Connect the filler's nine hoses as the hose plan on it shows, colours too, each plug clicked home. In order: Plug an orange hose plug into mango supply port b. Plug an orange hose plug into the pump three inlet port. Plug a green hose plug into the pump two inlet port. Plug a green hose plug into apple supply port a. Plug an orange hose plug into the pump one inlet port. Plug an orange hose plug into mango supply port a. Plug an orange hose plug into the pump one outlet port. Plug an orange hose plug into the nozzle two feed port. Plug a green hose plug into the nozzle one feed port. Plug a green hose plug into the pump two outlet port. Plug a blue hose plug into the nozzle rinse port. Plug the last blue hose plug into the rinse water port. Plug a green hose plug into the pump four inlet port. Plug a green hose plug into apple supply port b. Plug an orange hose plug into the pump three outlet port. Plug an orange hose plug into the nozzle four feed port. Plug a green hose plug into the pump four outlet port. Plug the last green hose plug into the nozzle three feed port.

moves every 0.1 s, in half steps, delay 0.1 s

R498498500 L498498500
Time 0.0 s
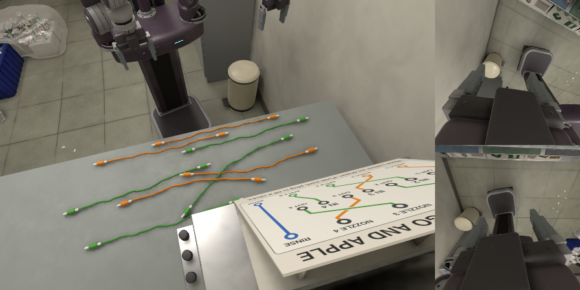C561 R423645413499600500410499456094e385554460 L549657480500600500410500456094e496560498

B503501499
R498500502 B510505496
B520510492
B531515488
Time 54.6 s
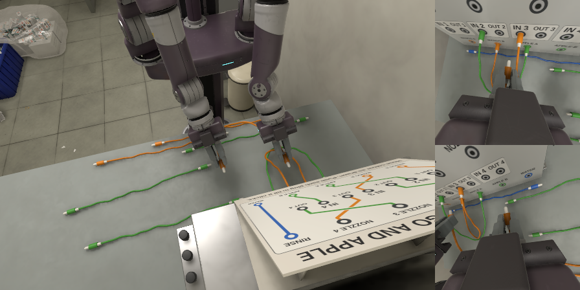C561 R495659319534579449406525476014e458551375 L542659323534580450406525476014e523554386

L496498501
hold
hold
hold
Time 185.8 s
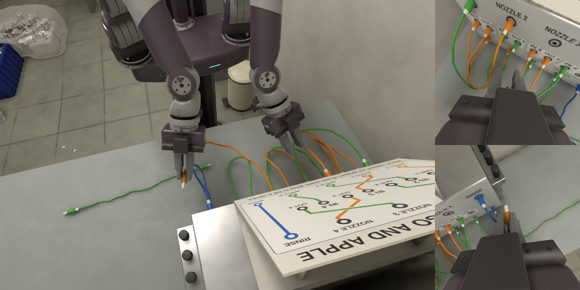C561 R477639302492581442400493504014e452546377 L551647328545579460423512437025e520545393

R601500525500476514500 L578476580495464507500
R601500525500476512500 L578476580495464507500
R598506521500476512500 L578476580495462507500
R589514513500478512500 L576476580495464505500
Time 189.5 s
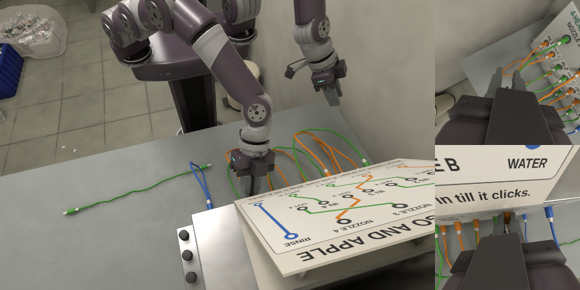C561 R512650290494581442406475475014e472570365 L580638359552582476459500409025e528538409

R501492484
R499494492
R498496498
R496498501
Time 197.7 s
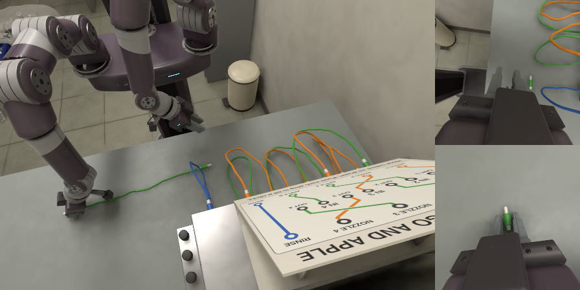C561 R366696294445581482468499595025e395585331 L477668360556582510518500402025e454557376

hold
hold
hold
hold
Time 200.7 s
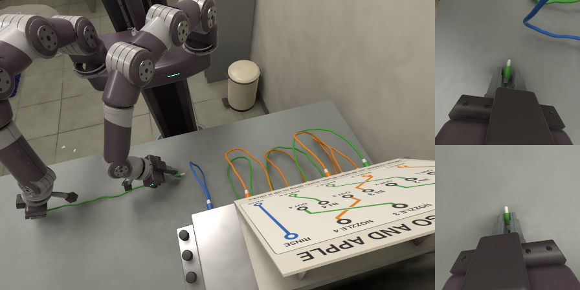C561 R341691291445581481468500595014e377581332 L452696325554582516529500404025e442598357

L502508502500502502475
hold
L502508500500500500500
hold
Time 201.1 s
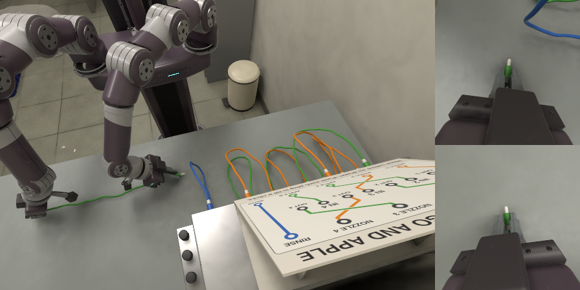C561 R341691291445582481468500595014e377581332 L452696325554583516528500404014e442599357

hold
hold
R502486500 L504496503
R504468501500498500500 L502478500500504500500
R510440502500496500500 L502444500502508498500
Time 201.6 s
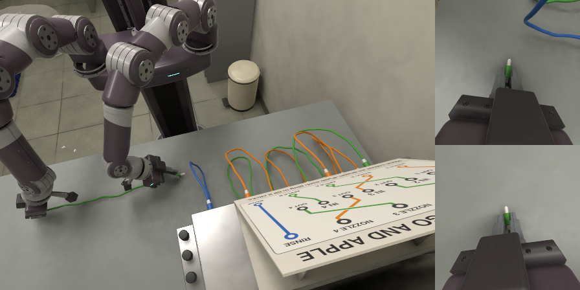C561 R341690291445582481468500595014e377579333 L452695325554583516528500404014e442597358

R519414507500492498500 L504410503504514499500
R533400508498486498500 L511394504507520497500
R549404508498482498500 L526392504509528493500
R562412506499478496500 L536396502512534492500
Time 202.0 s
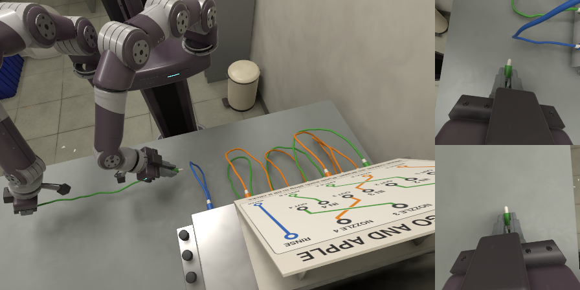C561 R346672291448582476460502592014e381563341 L454678324557582512516503401014e444580362

R568416505501476496500 L542400501512536492500
R570416506501476496500 L542400501512536492500
R570418506499476496500 L540400503512536492500
R572420506499476496500 L542404503512536490500
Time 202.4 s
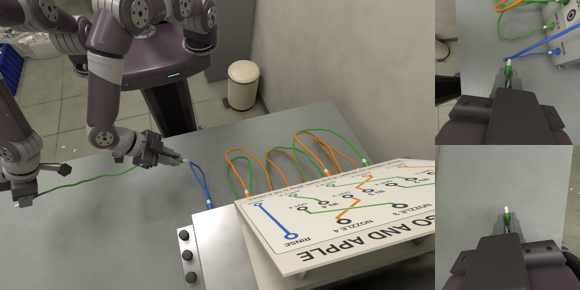C561 R360655292455583467446503584014e387549353 L462658324562578502490510401014e449564369

R580424509499474494500 L546410504512536490500
R592436509499472494500 L554424505512536492500
R604454509497472493500 L562442506511534494500
R614472511499472496500 L566462505511530494500
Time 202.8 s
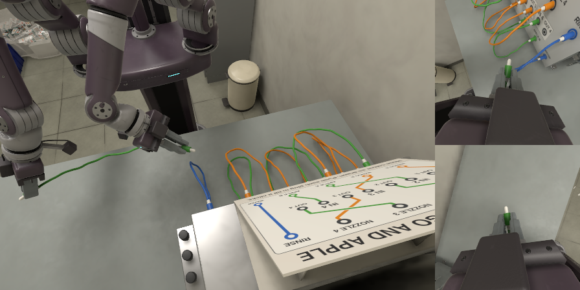C561 R377641294464584458431507572014e392540365 L472641325566575491466519408014e456552378

R620486512499472496500 L568480505509528493500
R622496512499472494500 L568492505507526493500
R621500514497472493500 L568498507507524495500
R619500514497472493500 L565498509507524495500
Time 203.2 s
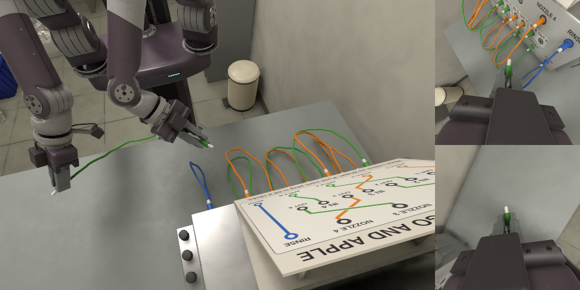C561 R401638296475584451419510557014e400539370 L485638326566573483449526418014e463547382

R621500514499472494500 L565498509507524495500
R621500514499472494500 L566496507507524495500
R621500514499472494500 L568498507507524495500
R621500516499472494500 L565498509507524495500
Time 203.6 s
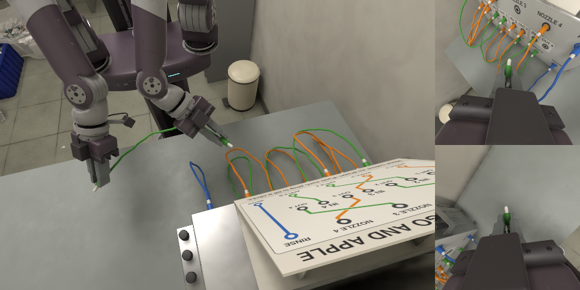C561 R425638299488584446410513541014e408541371 L499638327564572475437532429014e471544386

R621500516497472493500 L565498509507526495500
R621500514497472493500 L565496509507524495500
R619502516499472494500 L565496509507524495500
R619508516499472494500 L564492507507524495500
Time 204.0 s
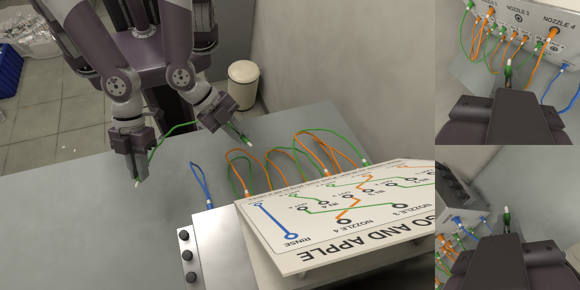C561 R450639302501583444404516523014e417544372 L513638328562572467427537443014e478541389

R617518516497470493500 L562490506507524495500
R615530515497470493500 L561484508507524493500
R611542515497472493500 L558478508507524493500
R605552516497472493500 L556474507507524495500
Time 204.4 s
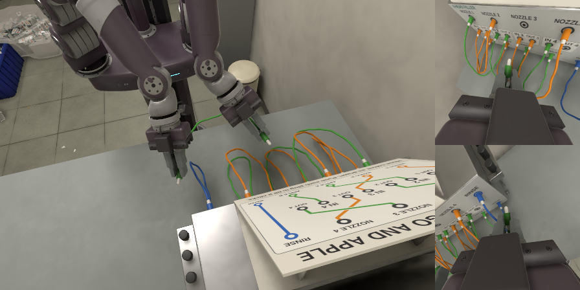C561 R474644305515582445402520503014e427551370 L526636329558571460419543460014e485539394

R601558515497472493500 L554474507507522495500
R594560510497472493500 L548474506507518495500
R582562498497476493500 L535478506505514497500
R563562484499482496500 L522486504502510498500
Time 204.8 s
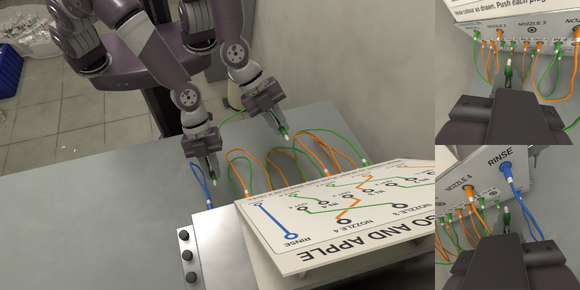C561 R494656307527581447404522485014e438563366 L537631330553572456415547474014e489537399

R545564471499486496500 L508492501
R530552465
R518534463498494498500
R512512467
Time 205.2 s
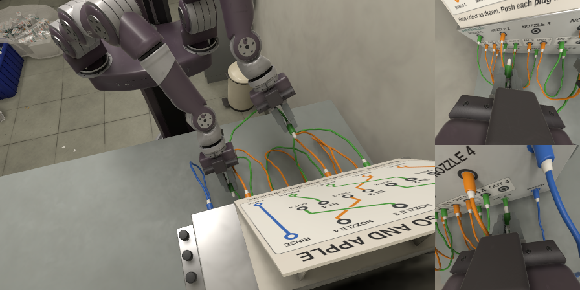C561 R503668301533580450406524477014e443575360 L539630330552572454415547477014e490537400

R507504481
R503500492
hold
hold
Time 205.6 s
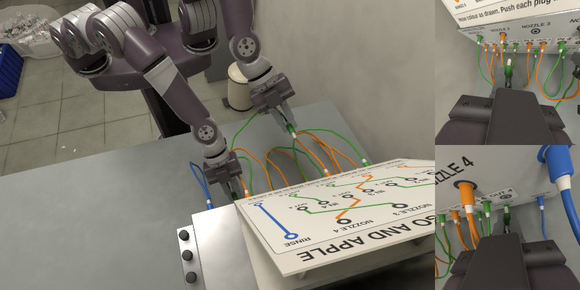C561 R505669297534580450406524476014e444578359 L539630330552572454415547477014e490537400

hold
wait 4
R493500503 L496496501
R492500501 L494496501
R494498501
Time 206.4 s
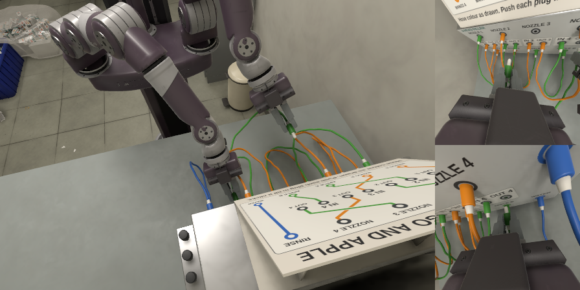C561 R504670297534580450406524476014e443578359 L539629330552572454415547477014e490537400

hold
hold
R498498489 L497498504
R500498478502498500500
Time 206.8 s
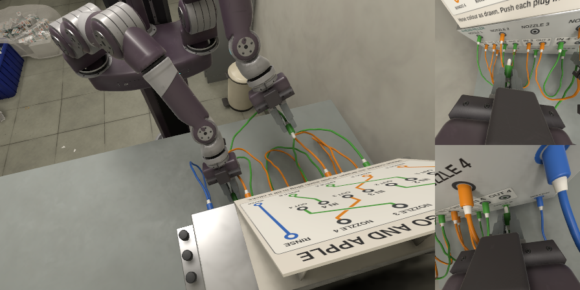C561 R504670297534580450406524476014e443578358 L539629330552572454415547477014e490537400

R500498476
R502498478
R503498482498500498500
R503496482
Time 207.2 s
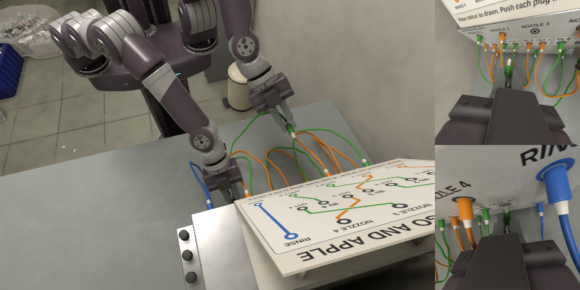C561 R505670292534580451406524475014e443581356 L539630330552572454415547477014e490537400

R501496480498500500500
R502496476496502499500
R503496472494502499500
R503494472
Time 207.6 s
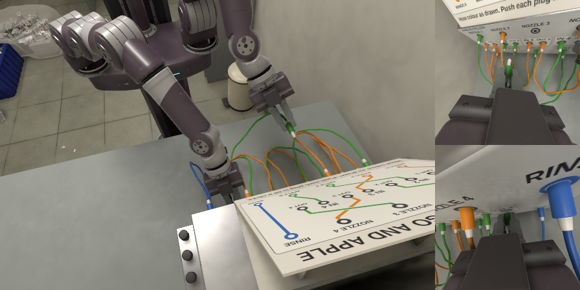C561 R505670289534580450406524475014e443583354 L539629331552572454415547477014e490537400

R503492472
R501492480498502498500
R501490480500502498500
R501490482
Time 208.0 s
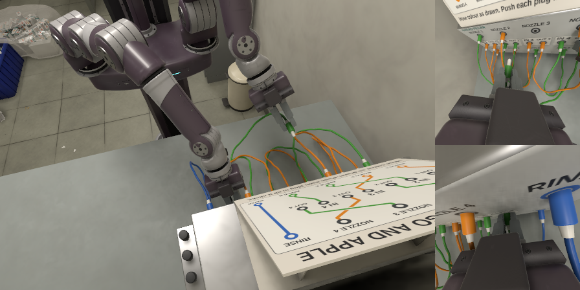C561 R506670288534580451406525475014e443584354 L539629331552572454415547477014e490537400

R500492486
R497494491496502499500
R496496497
R496498501
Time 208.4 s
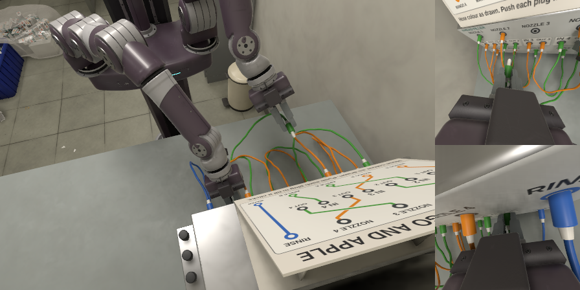C561 R506670288534581452406525475014e443584354 L539629331552572454415547477014e490537400

R495500503
hold
hold
hold
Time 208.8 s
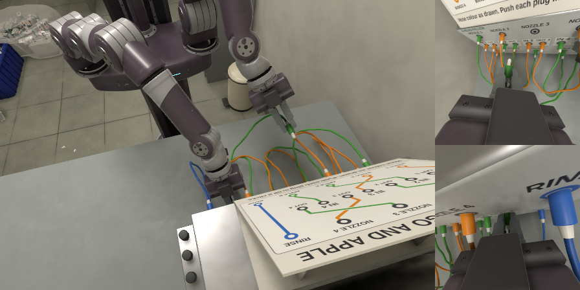C561 R506670288534580451406525475014e443583354 L539630330552572454415547477014e490537400

hold
hold
hold
hold
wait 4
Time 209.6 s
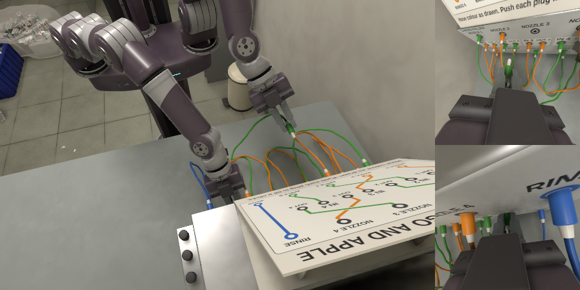C561 R506670288534580451406525475014e443583354 L539630330552572454415547477014e490537400

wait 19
R495498503500500500511
hold
R495498503
hold
hold
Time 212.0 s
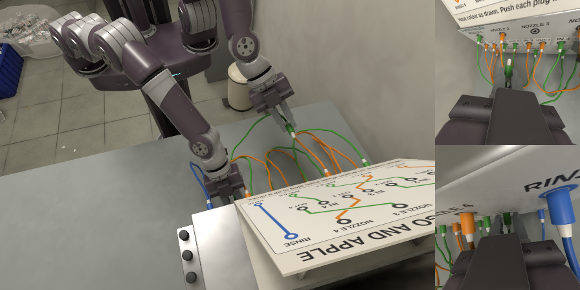C561 R505670288534580451406525475025e443583354 L539629330552572454415547477014e490537400

R497496504
R492486509
R485468520500502502500
R475446530499504504500
R463422538499506504500
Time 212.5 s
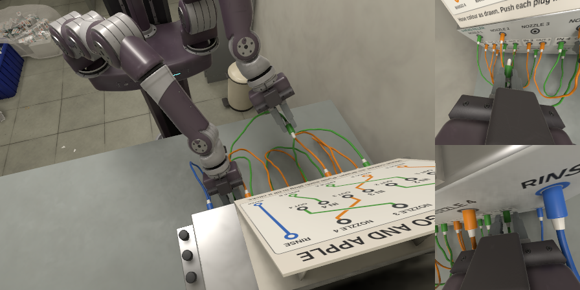C561 R504666291533580450406524476025e441576357 L539630330552572454415547477014e490537400

R451408538499508506500 L492500497
R441402527498512510500 L483510481
R431410515500516514500 L472524463500502498500
R411428509499518516500 L463536443
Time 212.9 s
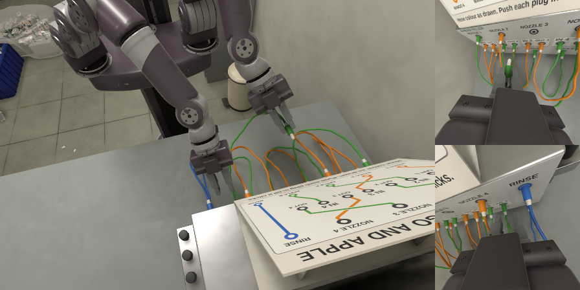C561 R494647297526581447403519482025e434559364 L537631328552572455415547477014e490539395

R395452509499518516500 L460542434
R383476509499518516500 L470546438
R377492510500518514500 L488548449
R379496510500518514500 L513550460
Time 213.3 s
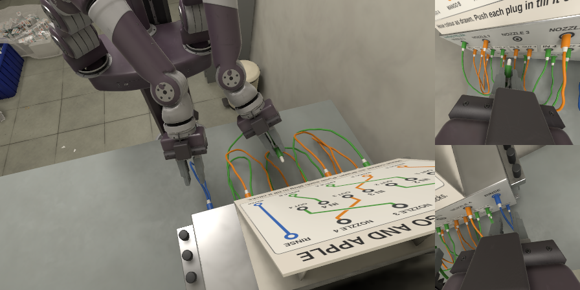C561 R472639298511582444401509494025e424549369 L531641315553572455415548478014e490547382

R389498510500516514500 L526544466
R412498507498512512500 L525528470
R438500508499508508500 L515510474
R467500505499506504500 L507500485
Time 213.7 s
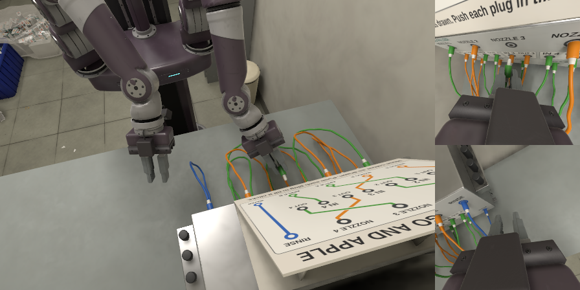C561 R452639299499582443400501503025e417544371 L536649307552572455415548478014e493554375

L501498492
hold
hold
R498498502
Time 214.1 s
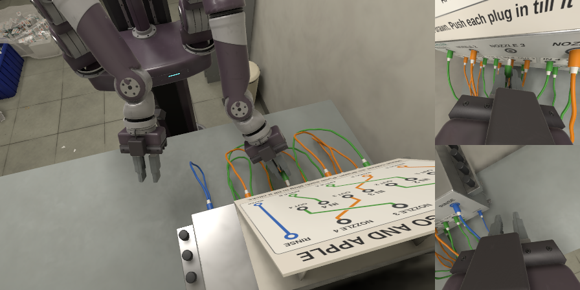C561 R450639299497582443400500505025e417544371 L536649305552572454415548478014e493554374

hold
hold
hold
L501498492502500500500
L503496480502498500500
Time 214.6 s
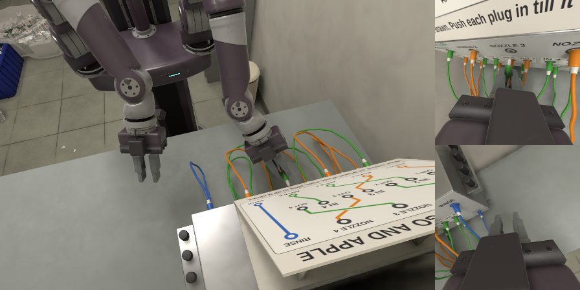C561 R450639300497582443400500505025e417544371 L536649305552572454415548478014e493555374

L504496476502498500500
L504496478
L503498482
L505496485498500500500
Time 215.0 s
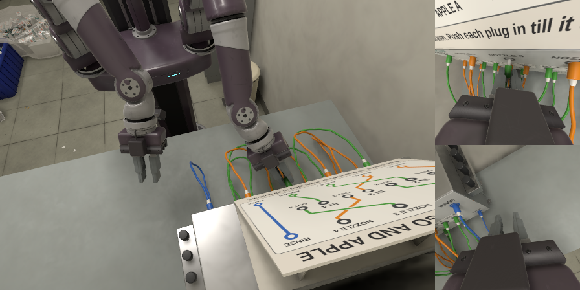C561 R450639299497582443400500505025e417544371 L538649300553573456415548478014e494557371

L505496483496500499500
L506496477
L506496475494500499500
L507494473
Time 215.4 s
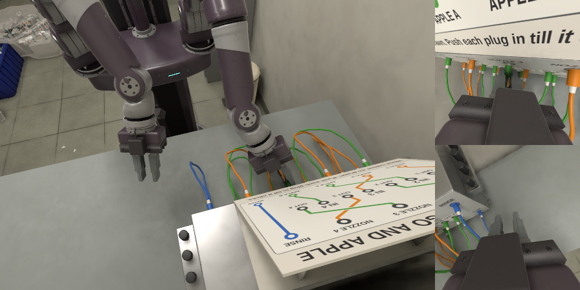C561 R450638300497582443400500505025e417544370 L538649298553573456415548477014e494558370

L506494475496502497500
L505492481498502498500
L505490481498502500500
L505490483498502500500
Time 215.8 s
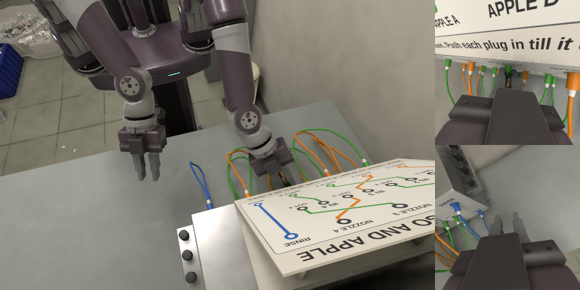C561 R450638300497582442400500505025e417544370 L538649297552574457415547478014e495559369

L502490488
L501492494496502497500
L500494500
L497496504
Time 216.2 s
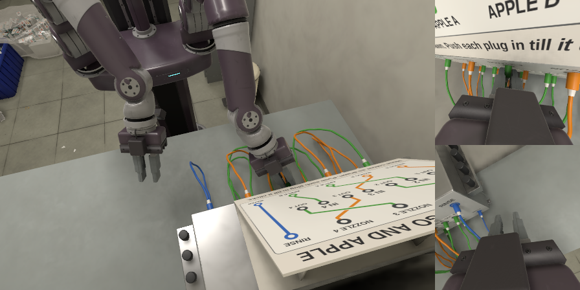C561 R450639299497582443400500505025e417544370 L538649297552573456415548478014e494558370

L497496504
hold
L497496504
hold
hold
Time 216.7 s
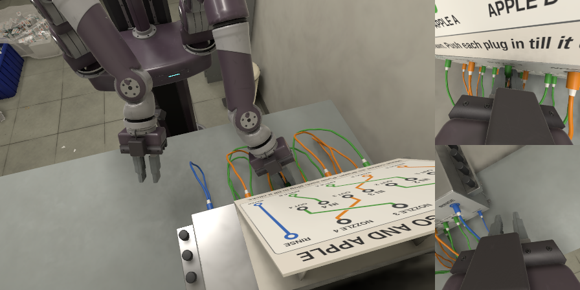C561 R450639299497582443400500505025e417544371 L538649297552573456415548478014e494558370

L497496504500500500511
hold
hold
hold
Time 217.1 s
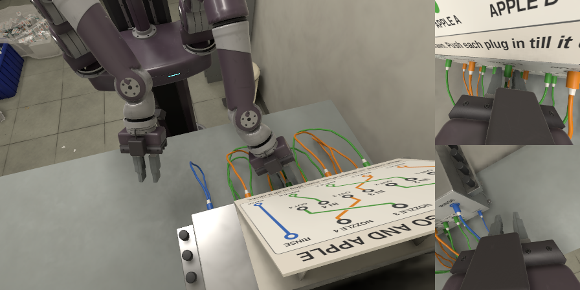C561 R450639300497582443400500505025e417544371 L538649298552573456415548478025e494558370

R486502510504502501540 L497498504
R467508525508504499540 L495496503
R444512541512508498524 L488484512
R422518556517512497500 L474464522500498502500
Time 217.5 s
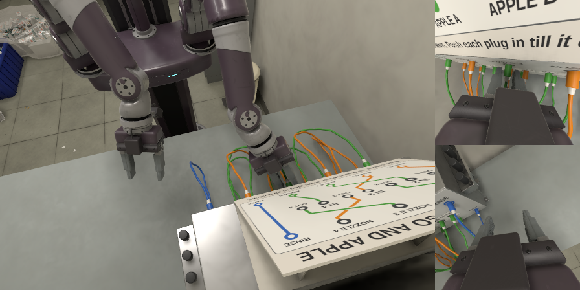C561 R444640304496585447400500508070e414542372 L537648298552573456415548478025e494556371

R421518560517512497500 L461446538499494506540
R433516549514510498500 L448436554501490508540
R458510533510506500500 L445438574502486514527
R481506515 L448454593501480520500
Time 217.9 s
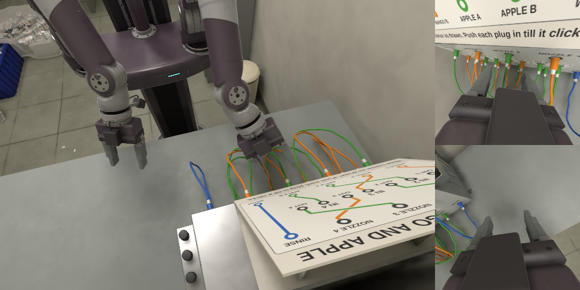C561 R431644313495590456401501514070e408539375 L528636309550576459414542473070e488545382

R495502505 L454468606502476525500
L455474610504474527500
L459476597502478525500
L467482576503482519500
